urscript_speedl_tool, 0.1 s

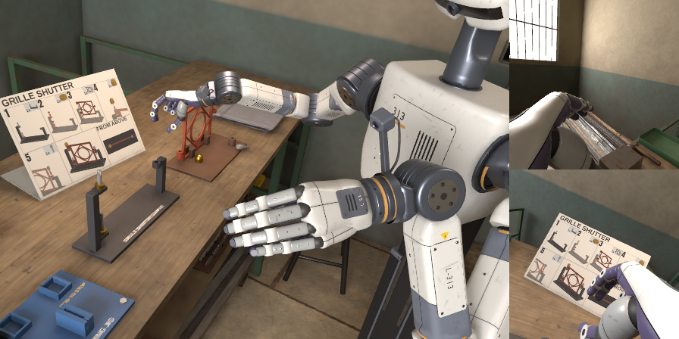R -186 574 1164, -43 90 -12, -83 -34 44, 38, tips 15 20 124, 24 73 125, 6 74 125, -10 40 66, -21 39 59. L 52 341 458, -78 58 24, 54 42 73, 96, tips 15 12 123, 21 -106 124, 4 -106 125, -13 -107 122, -28 -104 102. Camera 811, 7 51 86, 99 -14 0

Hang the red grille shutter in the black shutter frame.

speedl(in_tool([-0.231, 0.048, -0.059, -0.13, -0.40, -0.16]), a=5) # right
rq_move(172) # right
set_thumb([0.000, 0.000, 0.000]) # right
set_index([0.000, -0.010, -0.002]) # right
set_middle([0.000, 0.000, 0.000]) # right
set_ring([0.000, -0.011, -0.008]) # right
set_little([0.000, 0.000, 0.000]) # right
speedl(in_tool([0.000, 0.000, 0.000, 0.00, 0.00, 0.00]), a=5) # left
rq_move(0) # left
set_thumb([0.000, 0.000, 0.000]) # left
set_index([0.000, 0.000, 0.000]) # left
set_middle([0.000, 0.000, 0.000]) # left
set_ring([0.000, 0.000, 0.000]) # left
set_little([0.000, 0.000, 0.000]) # left
